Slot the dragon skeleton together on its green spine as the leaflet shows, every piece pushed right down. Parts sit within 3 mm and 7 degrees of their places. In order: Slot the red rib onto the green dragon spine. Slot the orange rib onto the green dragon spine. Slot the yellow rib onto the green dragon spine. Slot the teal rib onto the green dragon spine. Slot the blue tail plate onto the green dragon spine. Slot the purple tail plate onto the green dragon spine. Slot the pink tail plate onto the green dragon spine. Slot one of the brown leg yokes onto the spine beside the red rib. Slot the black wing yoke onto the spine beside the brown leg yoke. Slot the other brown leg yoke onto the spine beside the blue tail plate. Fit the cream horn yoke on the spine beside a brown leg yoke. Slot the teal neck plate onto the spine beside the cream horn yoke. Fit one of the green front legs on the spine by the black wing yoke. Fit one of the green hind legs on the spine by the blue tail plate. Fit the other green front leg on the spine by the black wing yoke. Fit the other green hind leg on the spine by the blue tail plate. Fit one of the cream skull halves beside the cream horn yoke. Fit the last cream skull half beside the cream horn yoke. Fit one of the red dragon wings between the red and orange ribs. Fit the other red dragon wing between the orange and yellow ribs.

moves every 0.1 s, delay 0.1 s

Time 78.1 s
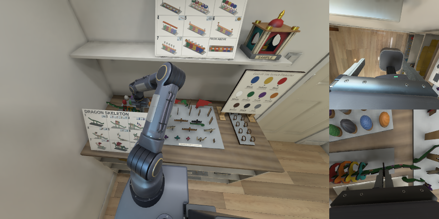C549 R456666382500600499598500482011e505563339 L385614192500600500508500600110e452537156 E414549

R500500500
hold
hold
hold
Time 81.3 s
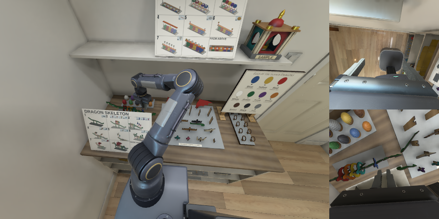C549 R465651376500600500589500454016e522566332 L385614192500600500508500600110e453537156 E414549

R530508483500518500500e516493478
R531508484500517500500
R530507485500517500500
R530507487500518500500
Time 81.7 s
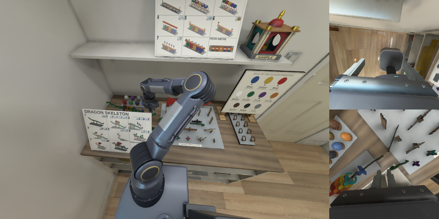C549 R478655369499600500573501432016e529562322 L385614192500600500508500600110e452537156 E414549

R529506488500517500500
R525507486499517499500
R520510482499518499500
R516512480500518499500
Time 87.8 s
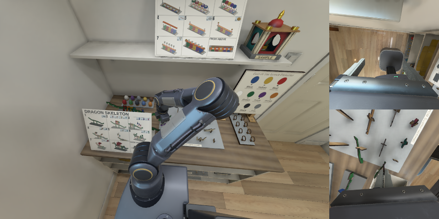C549 R495660352499600499541500409003e533554300 L385614192500600500508500600110e452537156 E414549

R487498524500483501500
R484496522500483500500
R481494521501483500500
R479493519501483500500
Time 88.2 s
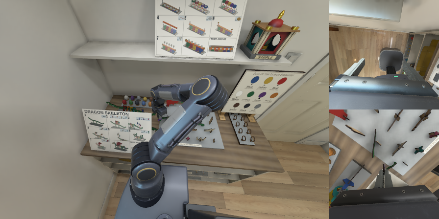C549 R489659363499600499564500423003e533559311 L385614192500600500508500600110e452537156 E414549

R476492518501483500500
R476492517501483500500
R476493516501483500500
R476496514501483500500
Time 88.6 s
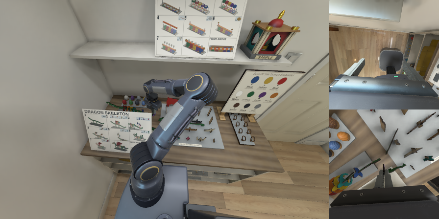C549 R479656371499600499582500442003e530563321 L385614192500600500508500600110e452537156 E414549

R478499513501483500500
R479502513501483500500
R481505512500484500500
R484506510500486500500
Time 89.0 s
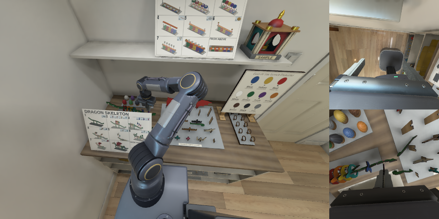C549 R469656377500600500594500465003e526567330 L385614192500600500508500600110e452537156 E414549

R488506507500488500500
R492506505500491500500
R495506502500495500500
R499506500
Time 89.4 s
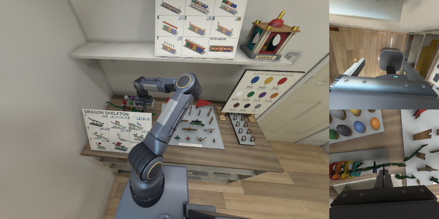C549 R464659381500600499598500481003e523573337 L385614192500600500508500600110e453537156 E414549

R501504499
hold
hold
R500499499
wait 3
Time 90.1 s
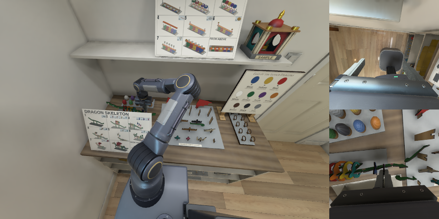C549 R464661381500600499598500481003e523574338 L385614192500600500508500600110e452537156 E414549

hold
hold
hold
R501499498
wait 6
R500500499501499500500
R500502499
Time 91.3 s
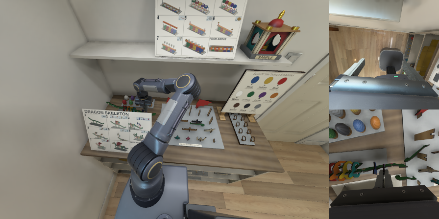C549 R464661380500600500598500481003e523574338 L385614192500600500508500600110e452537156 E414549

R500505499
R500507499
R501508499
R501507499
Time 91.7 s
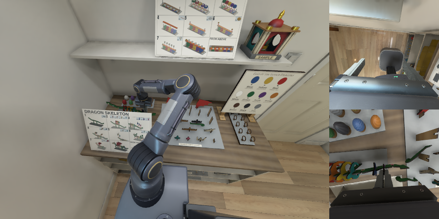C549 R464663380500600500598500482003e523575339 L385614192500600500508500600110e452537156 E414549

R500507499
R500507500
R500506499
R500505499
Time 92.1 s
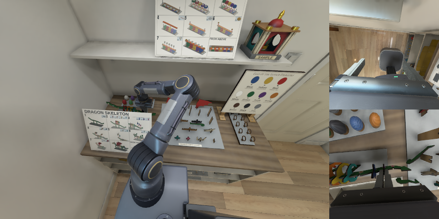C549 R464667380500600500598500482003e523577340 L385614192500600500508500600110e452537156 E414549

hold
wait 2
R500500500500500500510
hold
hold
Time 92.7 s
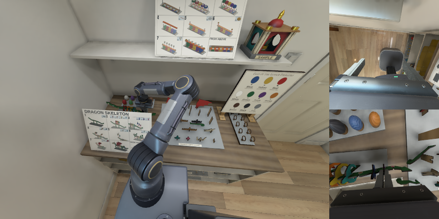C549 R464668380500600500598500482003e523577340 L385614192500600500508500600110e452537156 E414549

hold
hold
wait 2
R500488499
R500476499501501501500
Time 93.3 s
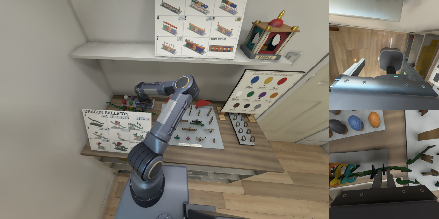C549 R464667380500600500598500482013e523577340 L385614192500600500508500600110e452537156 E414549

R503469497501507500500
R507469495500513500500
R513476491499516500500
R519484488499517500503
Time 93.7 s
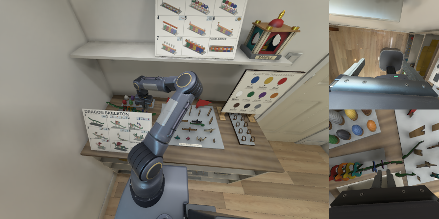C549 R465656380500600501596500472013e523570335 L385614192500600500508500600110e453537156 E414549

R525492484500517500500
R529498481500517500500
R533502479500517500500e517492472
R535505478500517500500e517494471
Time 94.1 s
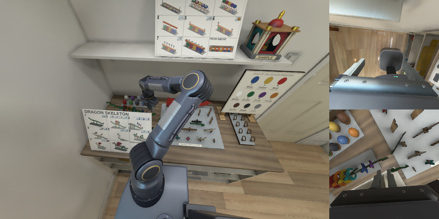C549 R477653372500600500584500446016e527563324 L385614192500600500508500600110e452537156 E414549

R536508477500517500500
R537509477499518500500
R537509477500518500500
R537510477500517500500
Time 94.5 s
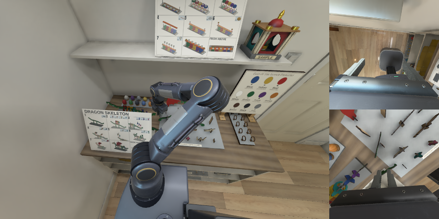C549 R490656364500600500569500428016e534560310 L385614192500600500508500600110e452537156 E414549

R538510476500517500500
R539511476500517499500
R539511475500517499500
R538512477500517500500
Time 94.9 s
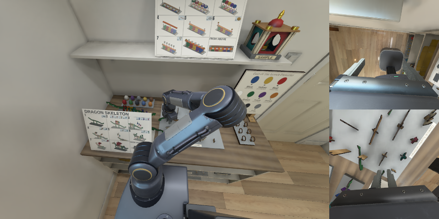C549 R509661352501600500545500411016e538558297 L385614192500600500508500600110e452537156 E414549

R537512478500517500500
R537513478500517500500
R535514479500517500500
R534515481500517500500
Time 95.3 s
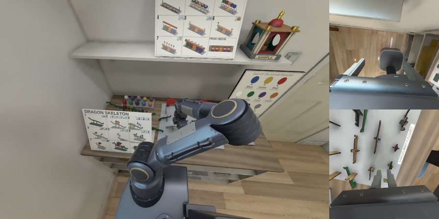C549 R523666344500600500524500403016e541558285 L385614192500600500508500600110e452537156 E414549

R530515484500516500500
R526514487500514500500
R521513490500512500500
R514511493500509500500
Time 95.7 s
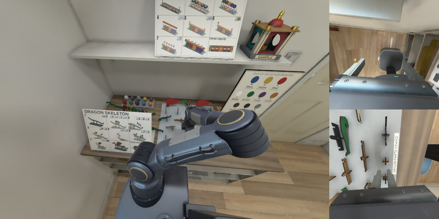C549 R536672336500600501500501400016e543561279 L385614192500600500508500600110e452537156 E414549

R507509496
R502507499500501500500
R500505501
R500501500
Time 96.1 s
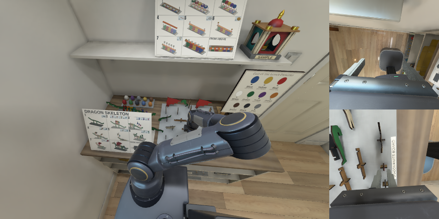C549 R540677335499600501491501400016e545563279 L385614192500600500508500600110e452537156 E414549

hold
hold
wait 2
R500500501
R499500501
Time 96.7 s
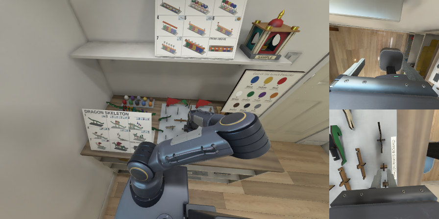C549 R540677335499600501491501400016e545563279 L385614192500600500508500600110e452537156 E414549

hold
hold
R500500500
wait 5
R500508499
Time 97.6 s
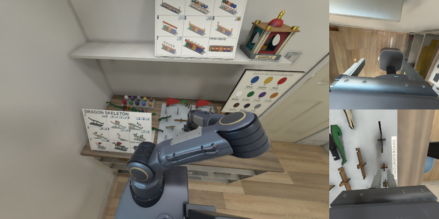C549 R540677335499600501491501400016e546564279 L385614192500600500508500600110e452537156 E414549

R501516499499500499500
R501514500
R500507500
hold
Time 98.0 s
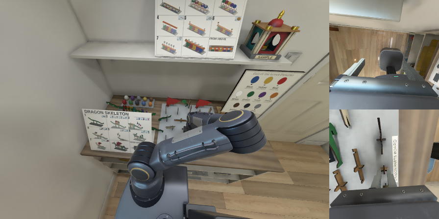C549 R540682335500600500491500400016e547566283 L385614192500600500508500600110e452537156 E414549

R500500499
R500500500500500500484
hold
hold
R500499499
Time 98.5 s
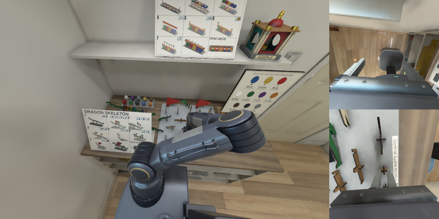C549 R540683335500600500491500400012e548566283 L385614192500600500508500600110e452537156 E414549

hold
hold
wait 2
R500488500e497495492
R499476500e492489486
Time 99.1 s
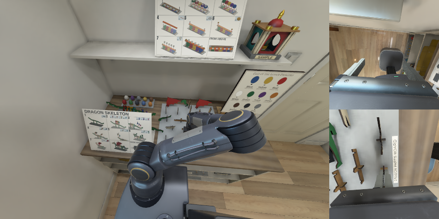C549 R540683335500600500491500400003e547566283 L385614192500600500508500600110e452537156 E414549

R497468501500495500500
R494467504500488500500
R488471508500485500500
R482476512500484500500
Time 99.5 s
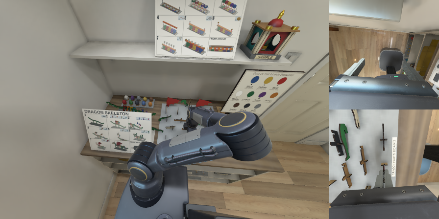C549 R539670336500600500500500400003e543561277 L385614192500600500508500600110e452537156 E414549

R476480515500482501500
R472483517500482501500
R470487519500483500500
R468489521500483500500
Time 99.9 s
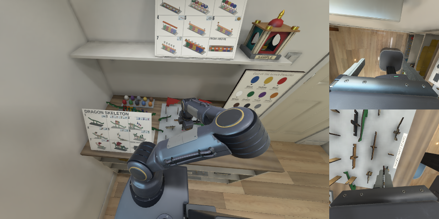C549 R529661342500600500526500403003e541558279 L385614192500600500508500600110e452537156 E414549

R465490523500483501500
R464492523500483501500
R462493524500482501500
R461494524500483501500
